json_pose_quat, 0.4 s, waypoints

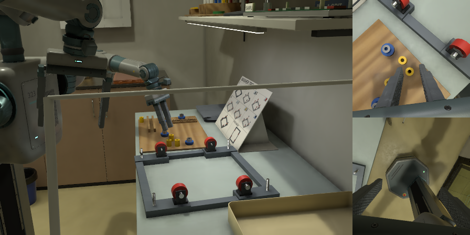R 333 -224 355, -21 0 -98, -85 -50 18, 128. L 427 485 109, 31 -11 -94, -33 -94 0, 36. Base. Camera 710 -953 594, -16 94 -29, 99 16 -3
{"right": {"position": [0.333, -0.224, 0.355], "rotation": [0.052, 0.862, -0.496, -0.089], "gripper": 0.128}, "left": {"position": [0.427, 0.485, 0.109], "rotation": [0.029, 0.972, -0.165, 0.167], "gripper": 0.036}, "base": [0.000, 0.000, 0.000]}

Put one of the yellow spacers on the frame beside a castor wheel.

{"right": {"position": [0.334, -0.224, 0.356]}, "left": {"position": [0.428, 0.494, 0.031], "rotation": [0.025, 0.974, -0.123, 0.187]}}
